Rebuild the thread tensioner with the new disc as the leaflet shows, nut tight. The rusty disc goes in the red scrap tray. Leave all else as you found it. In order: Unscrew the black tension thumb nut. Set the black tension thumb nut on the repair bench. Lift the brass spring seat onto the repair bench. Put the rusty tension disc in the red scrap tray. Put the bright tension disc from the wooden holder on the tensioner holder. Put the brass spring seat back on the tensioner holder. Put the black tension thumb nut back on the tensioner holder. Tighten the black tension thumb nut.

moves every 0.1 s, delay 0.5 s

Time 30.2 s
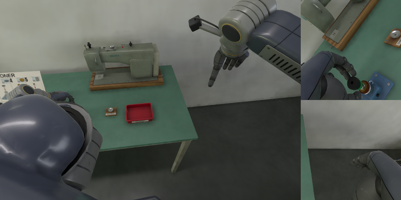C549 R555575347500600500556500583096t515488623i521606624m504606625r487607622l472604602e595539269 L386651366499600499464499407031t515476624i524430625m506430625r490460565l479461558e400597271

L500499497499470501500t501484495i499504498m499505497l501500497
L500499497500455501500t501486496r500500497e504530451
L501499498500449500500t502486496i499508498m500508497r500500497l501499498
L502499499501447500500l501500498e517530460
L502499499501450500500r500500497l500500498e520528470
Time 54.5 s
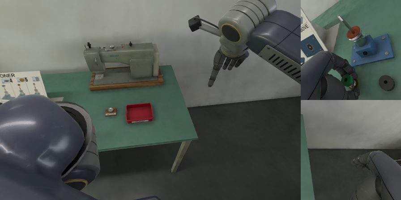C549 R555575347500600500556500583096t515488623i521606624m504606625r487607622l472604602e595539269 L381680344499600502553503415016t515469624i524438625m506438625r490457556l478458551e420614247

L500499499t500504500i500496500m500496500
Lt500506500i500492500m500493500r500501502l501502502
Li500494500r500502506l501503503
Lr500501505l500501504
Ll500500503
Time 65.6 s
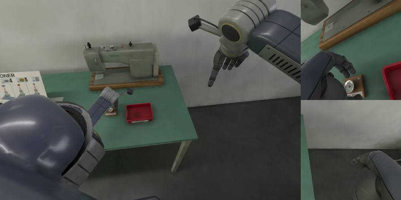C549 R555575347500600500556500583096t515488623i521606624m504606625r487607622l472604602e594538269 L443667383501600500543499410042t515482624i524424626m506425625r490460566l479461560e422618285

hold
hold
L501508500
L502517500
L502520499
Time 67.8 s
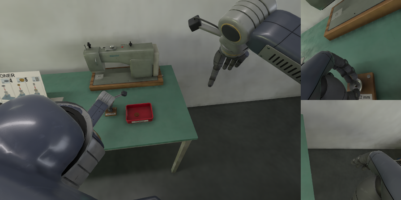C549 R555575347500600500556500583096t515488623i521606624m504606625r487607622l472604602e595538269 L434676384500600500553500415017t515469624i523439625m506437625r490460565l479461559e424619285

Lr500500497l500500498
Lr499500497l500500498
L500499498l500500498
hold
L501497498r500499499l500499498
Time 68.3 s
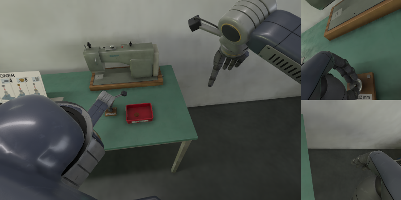C549 R555575347500600500556500583096t515488623i521606624m504606625r487607622l472604602e595538269 L434676384500600500553500415014t515468623i524440625m507436625r490460561l479460555e424619285

L500487498
L497475498t501492498
L488469495r500499499
L477468491
L467468488r500499499
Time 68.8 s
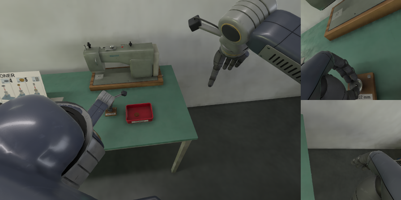C549 R555575347500600500556500583096t515488623i521606624m504606625r487607622l472604602e595538269 L434676384500600500553500415014t516468623i523440625m506437625r490459557l479459552e423619285

L461469486
L459470485
L458471485
L456474485
L455480484
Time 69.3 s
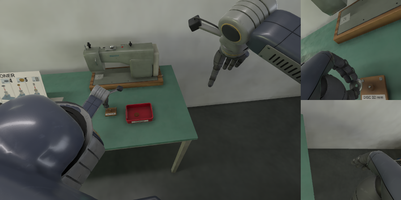C549 R555575347500600500556500583096t515488623i521606624m504606625r487607622l472604602e594538269 L429663382500600501553501415014t516467623i523440625m506437625r490458556l478459551e419617283

L454488484
L456496484
L466503488
L479509492
L491507496t501490497i500505499m500505498
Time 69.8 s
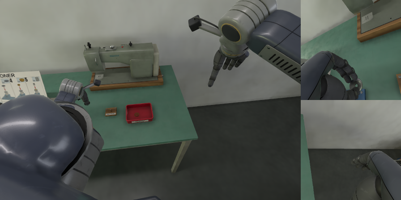C549 R555575347500600500556500583096t515488623i521606624m504606625r487607622l472604602e595538269 L407648374500600501553500415014t516467623i523440625m506437625r490458556l478459551e410610274

Lt500493498i500504499m500504498
hold
hold
hold
L500500498
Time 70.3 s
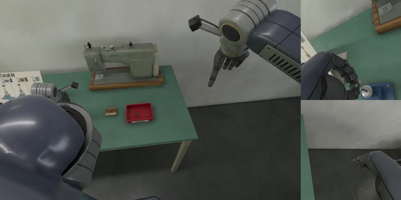C549 R555575347500600500556500583096t515488623i521606624m504606625r487607622l472604602e595538269 L387647368500600500553500415014t516467623i523440625m506437625r490458556l478459551e407607267

L500501497
L500501498
L501501499
L501502499
L500503498
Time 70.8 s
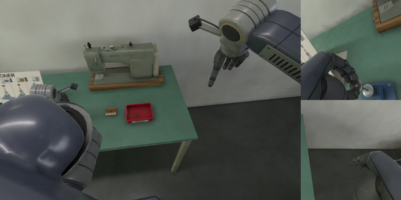C549 R555575347500600500556500583096t515488623i521606624m504606625r487607622l472604602e595539269 L386648367500600500553500415014t515468624i524440625m506437625r490458556l478459551e407607266

L500503498
L500504498
L500504498
L500504499
L500505499
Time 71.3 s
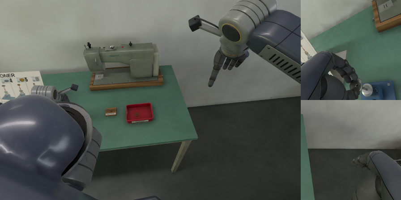C549 R555575347500600500556500583096t515488623i521606624m504606625r487607622l472604602e595538269 L386649367500600500553500415014t515468624i524440625m506437625r490458556l478459551e408607266

L501505499
L500504498
L500504498
L500505498
L500505498
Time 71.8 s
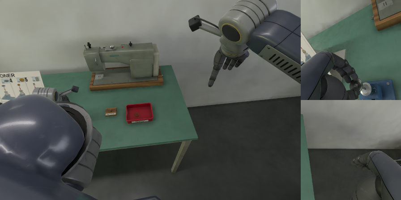C549 R555575347500600500556500583096t515488623i521606624m504606625r487607622l472604602e595538269 L386652367500600500553500415014t515468624i524440625m506437625r490458556l478459551e408608266

L500505499
L500504499
L501504498
L501504498
L500505499
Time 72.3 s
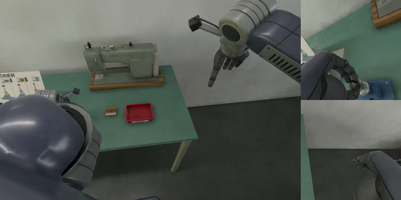C549 R555575347500600500556500583096t515488623i521606624m504606625r487607622l472604602e595538269 L386655367500600500553500415014t515467624i524440625m506437625r490458556l478459551e409609266

L500505499
L500504498
L500504498
L500505499
L501505499
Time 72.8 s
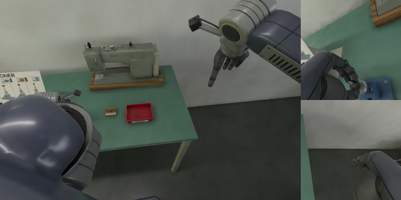C549 R555575347500600500556500583096t515488623i521606624m504606625r487607622l472604602e595538269 L386658367500600500553500415014t515467624i524440625m506437625r490458556l478459551e410610266

Lt500498499i499499499m500500499r500500502l500501501
Lt500507500i500491500m501493500r500502506l501502505
L500499498t500513501i501486501m501489501l501503506
Lt500513501i500488501m500490501r500501507l501501507
Li500493500m500494501l500500504
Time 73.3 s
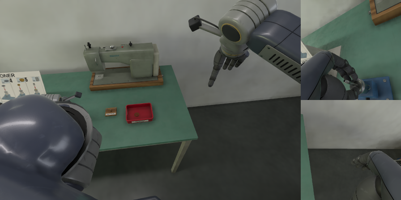C549 R555575347500600500556500583096t515488623i521606624m504606625r487607622l472604602e595538269 L386661367500600500553500415014t515467623i524440625m506437624r490458556l478459551e411611266

Lr500501503l500500503
Lr500500502l500500501
hold
hold
hold
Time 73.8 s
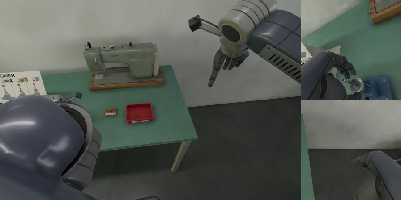C549 R555575347500600500556500583096t515488623i521606624m504606625r487607622l472604602e595538269 L386662367500600500553500415037t515479624i524427626m506427625r490460564l479461558e411611266

L500486499t500497500i500501500m500502499
L500473498t500492499i500503500m500504499r500500498l500500499
L499463493t500497500i500501500m500502500r500500499l501500500
L497461485t500492499i500504500m500504500r500500498l500500499
L493475470501500501500t500504501i500500501m500499501r500500501l500500501e502500477
L491494457
L491512455i500498500
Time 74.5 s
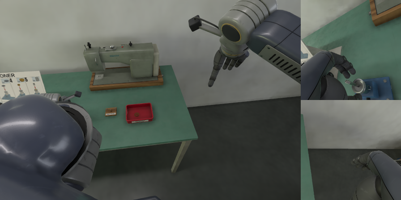C549 R555575347500600500556500583096t515488623i521606624m504606625r487607622l472604602e595538269 L386658367500600500553500415038t515479624i524426625m506426625r490460566l479461559e411611266

L491524462500500500500m500499500
L495537477501500500500
L498544491
L500539497
L500528498
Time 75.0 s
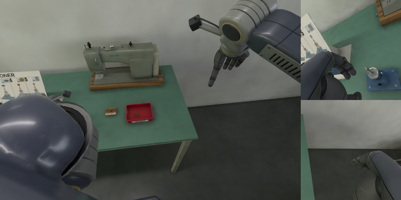C549 R555575347500600500556500583096t515488623i521606624m504606625r487607622l472604602e595538269 L383647353499600502553502415036t515478624i524427626m506428626r490460566l479461560e411609255

L500514498
hold
hold
hold
hold
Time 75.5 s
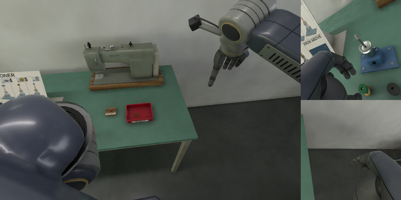C549 R555575347500600500556500583096t515488623i521606624m504606625r487607622l472604602e594538269 L381666344499600502553502415037t515479625i524427625m506427626r490460566l479461560e421615247

hold
L500499500
hold
hold
hold
L500513498t500499500i500502500m500501500
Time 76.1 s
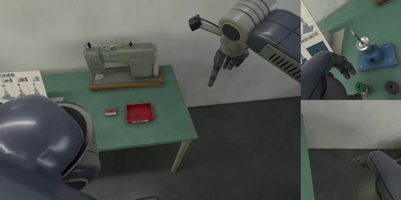C549 R555575347500600500556500583096t515488623i521606624m504606625r487607622l472604602e595538269 L381669344499600502553503415037t515479625i524427625m506427626r490460566l479461560e422616247

L500526497
L501530498
L500527499t500499500
L501516499
hold
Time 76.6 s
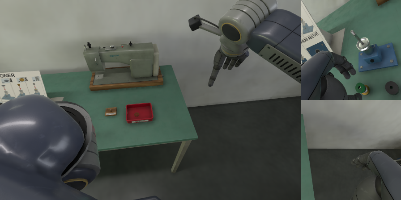C549 R555575347500600500556500583096t515488623i521606624m504606625r487607622l472604602e595538269 L381669345499600502553503415037t515479625i524427625m506427626r490460566l479461560e422616247

L500499498
Lt500495500i500504500m500505500
Lt500487500i500512500m500513500
Li500512500
Lt500495499i500503499m500503499l500500499
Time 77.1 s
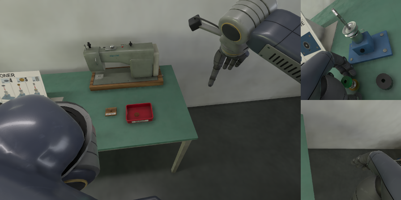C549 R555575347500600500556500583096t515488623i521606624m504606625r487607622l472604602e595538269 L381682344499600502553502415035t515478625i524429625m506428626r490460566l479461560e425619249

Lt501491496i499502498m500503497r500500498l500500498
Lt501484494i499505497m499506496r500500497l501500497
Lt501484495i499507498
Lm500507497r500500497l501499497
Li498508498m500508497r500500497
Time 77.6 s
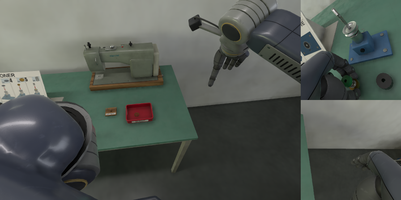C549 R555575347500600500556500583096t515488623i521606624m504606625r487607622l472604602e595538269 L381682344499600502553503415018t515470625i524438626m506437626r490460566l479461560e425619249

L500499499l500500498
Lr500500497l500500498
L500497499
L500487499r500499497l500499498
L500474499
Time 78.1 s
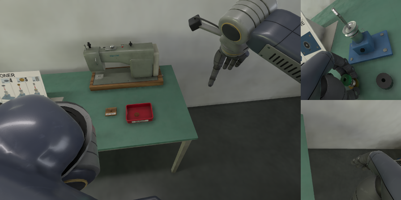C549 R555575347500600500556500583096t515488623i521606624m504606625r487607622l472604602e595538269 L381682344499600502553502415016t516467624i524437625m506437625r490460562l479461556e425619249

L500460498
L501450498r499499498l500499498
L500445499
L501446503500500500500
L505455516
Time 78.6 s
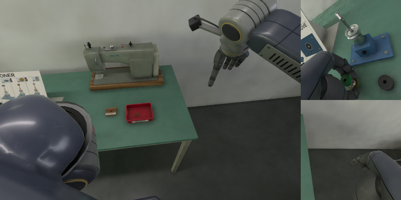C549 R555575347500600500556500583096t515488623i521606624m504606625r487607622l472604602e595538269 L381679344499600502553503415016t515468624i523437625m506437625r491459558l479460553e425618249

L508466530
L511481541
L512494543
L509505533
L505509518t500486496m500507498r500499500
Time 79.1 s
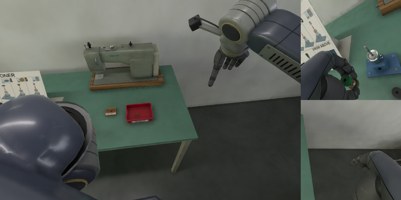C549 R555575347500600500556500583096t515488623i521606624m504606625r487607622l472604602e595538269 L381652346498600503553503415016t515468624i523437625m506437625r490458556l478459551e418612247

L502506506
L501501500
hold
hold
L501504498
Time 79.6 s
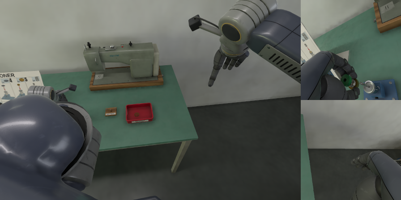C549 R555575347500600500556500583096t515488623i521606624m504606625r487607622l472604602e595538268 L386647365499600502553502415016t515468624i523437625m506437625r490458556l478459551e408607263

L502508498
L501510498
L500511498e507507500
L500513498
L501515499
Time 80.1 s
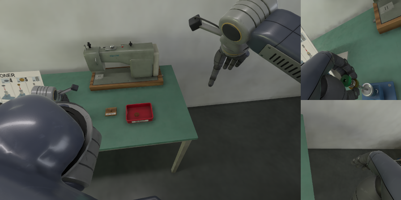C549 R555575347500600500556500583096t515488623i521606624m504606625r487607622l472604602e595538269 L386648367499600502553503415016t515468624i523437625m506437625r490457556l478459551e408608265

L501514499
L500512499
L500511498
L501509498t500489497i500505499m500506498
L501505498t500496499i500502499m500502499
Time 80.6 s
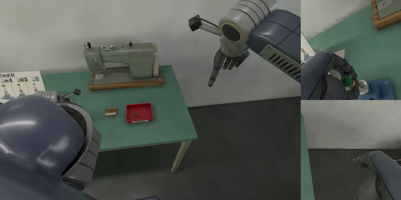C549 R555575347500600500556500583096t515488623i521606624m504606625r487607622l472604602e595538269 L387655366499600502553503415016t515468624i523437625m506437625r490457556l478459551e411611265

Lt500501500i500499500m500499500
Lt500502500i499498500m500498500
Lt500503500i499497500m500497500
L500500499t500504500i500496500m500496500
L500500499t500508500i500492500m500492500r500501502l500500503
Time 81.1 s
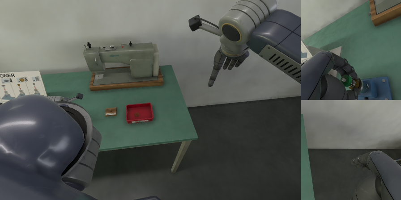C549 R555575347500600500556500583096t515488623i521606624m504606625r487607622l472604602e595538269 L387662366499600502553503415016t515468624i524437625m506437625r490457556l478459551e413613265

Li501495500m500492500r500502506l500501503
Lr500500505l501502506
Lt501501500m500499500r500501503l500501504
Lm500502500r500500502l500500503
Lr500500502l500500502
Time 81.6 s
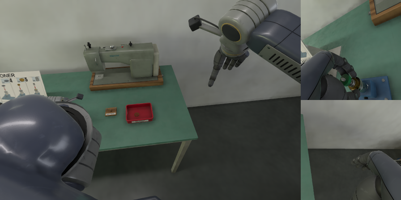C549 R555575347500600500556500583096t515488623i521606624m504606625r487607622l472604602e595538269 L387662366499600502553503415024t514472624i523432625m506433625r490457556l478459551e413613265

Lr500500502
Lr500500502
Lr500500502l501500501
L500497499t500502500i500499500m500498500r500500502
L500486499500499500500
L501472498500497500500r500501501l500500501
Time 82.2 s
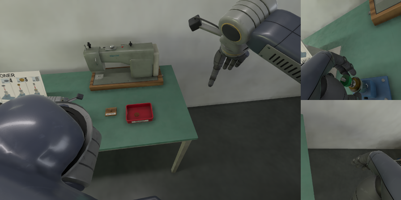C549 R555575347500600500556500583096t515488623i521606624m504606625r487607622l472604602e595538269 L387662366499600502553503415034t515478624i524428625m506428625r490459563l478460558e413613265

L504463492500491500500
L507462484500484500500
L515477470499481499500
L521496458499481499500
L520516459499481499500
L516532468499480499500
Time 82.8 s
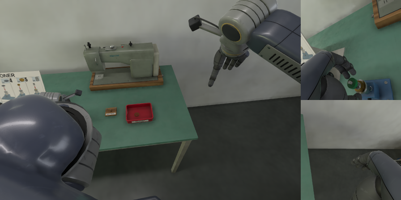C549 R555575347500600500556500583096t515488623i521606624m504606625r487607622l472604602e595538269 L387654366498600502556503417037t515479624i524427625m506427625r490459566l479461559e412612265

L510544482499480499500
L504549494499482499500
L501542499499486500500
L501530499499491500500
L501515498500496500500
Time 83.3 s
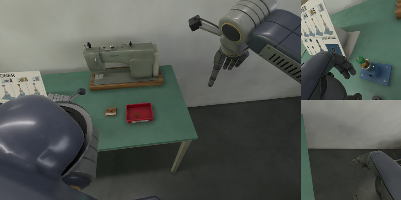C549 R555575347500600500556500583096t515488623i521606624m504606625r487607622l472604602e595538269 L396651349499600501581502442037t515479624i524427625m506427625r490460566l479461560e421618257

hold
hold
hold
L499510499t500499500
L499520499t500495500i499502500m500502500r500500499l500500499
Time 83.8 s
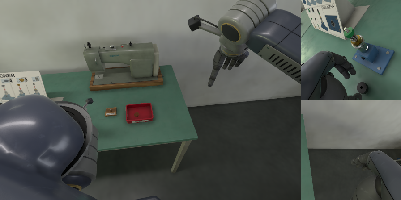C549 R555575347500600500556500583096t515488623i521606624m504606625r487607622l472604602e594538269 L397672347500600500594500465037t515479624i524427625m506427625r490460566l479461560e434626258

L500522499t500499500i500499500m500499500r500499500l500501500
L500518498t500501500i500500501m500501500r500500501
L500510498i500499500r500500501
L500503499
hold
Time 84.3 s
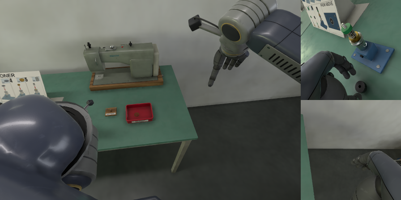C549 R555575347500600500556500583096t515488623i521606624m504606625r487607622l472604602e594538269 L397675347500600500594500465037t515479624i524427625m506427625r490460566l479461560e435626259

Lt500496500i500504500m500503500
Lt500488500i500511500m500511500
Li500511500m500511500
Li500508500
Lt501496498i500501499m500500499r500500499l501499499
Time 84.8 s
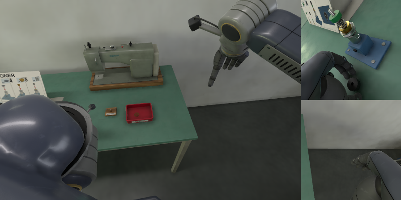C549 R555575347500600500556500583096t515488623i521606624m504606625r487607622l472604602e594538269 L397682347500600500594500465036t515479624i523427625m506428625r490460567l478461560e437627259

Lt501489496i499503498m500502498r500500497l501499498
Lt502484495i499506498m500505497l501500497
Li499507498m500507497r500500497l501500497
Li499509498m500508497r500500497
Lt501486496r500500497l500500497
